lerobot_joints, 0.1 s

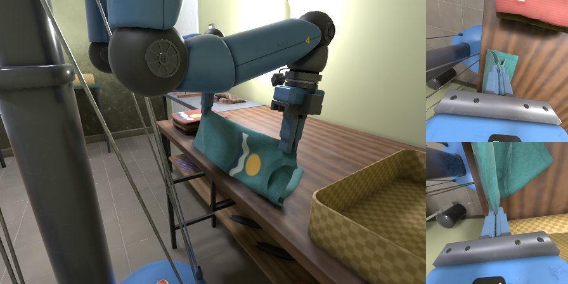R joints -4 -14 116 1 -111 95, 316 -195 127, -15 0 -99, 99 -1 -15, 6. L joints -5 -13 116 1 -111 -85, 317 192 126, -15 0 -99, 99 0 -15, 5. Torso joints 792. Base. Camera -56 -548 324, 44 82 -35, 88 -48 -2
{"right_j1.pos": -4.2, "right_j2.pos": -13.6, "right_j3.pos": 116.2, "right_j4.pos": 0.9, "right_j5.pos": -111.0, "right_j6.pos": 94.9, "right_grip.pos": 6, "left_j1.pos": -5.0, "left_j2.pos": -13.1, "left_j3.pos": 115.7, "left_j4.pos": 0.7, "left_j5.pos": -111.3, "left_j6.pos": -84.8, "left_grip.pos": 5, "t1.pos": 791.7, "forward.pos": 0.0, "left.pos": 0.0, "turn_left.pos": 0.0}

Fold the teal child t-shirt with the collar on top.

{"right_j1.pos": -3.8, "right_j2.pos": -10.6, "right_j3.pos": 112.4, "right_j4.pos": 0.8, "right_j5.pos": -111.8, "right_j6.pos": 94.5, "right_grip.pos": 7, "left_j1.pos": -4.8, "left_j2.pos": -10.5, "left_j3.pos": 112.4, "left_j4.pos": 0.9, "left_j5.pos": -111.7, "left_j6.pos": -85.0, "left_grip.pos": 2, "t1.pos": 791.7, "forward.pos": -0.1, "left.pos": 0.1, "turn_left.pos": 0.0}
